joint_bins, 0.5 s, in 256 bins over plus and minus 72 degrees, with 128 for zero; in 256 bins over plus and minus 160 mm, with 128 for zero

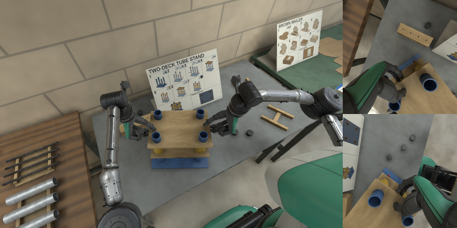R joints 117 31 -73 106 -81 94 13, 507 26 209, 35 71 -61, -25 -56 -79, 26, tips 15 26 124, 24 67 125, 7 67 125, -10 41 65, -22 40 58. L joints 127 46 -93 66 110 -105 89, 599 248 206, -31 -69 -66, -29 -59 75, 25, tips 15 -27 124, 24 -67 125, 7 -67 125, -10 -41 65, -22 -40 58. Torso joints 112. Base. Camera 232 303 770, 57 -24 -79, -43 -90 -4

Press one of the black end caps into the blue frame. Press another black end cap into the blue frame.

135 135 136 128 136 141 113 91 128 123 128 128 133 128 128 133 128 128 128 129 128 127 130 135 114 131 97 121 116 108 94 128 134 128 128 123 128 127 122 128 128 129 128 128 129 129 128 128 128 128
